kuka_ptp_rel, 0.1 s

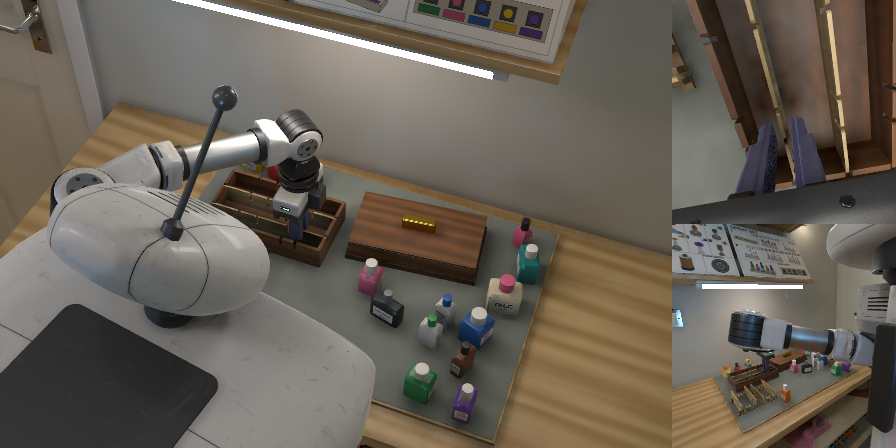R joints -75 104 96 107 78 80 -128, 689 185 59, 0 0 -100, 99 15 0, 14. Torso joints 620. Base. Camera -230 -414 1303, 58 33 -75, 51 -86 1

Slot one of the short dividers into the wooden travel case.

PTP_REL {A1 -0.85, A2 0.49, A3 -1.11, A4 0.50, A5 -0.61, A6 0.72, A7 2.69}
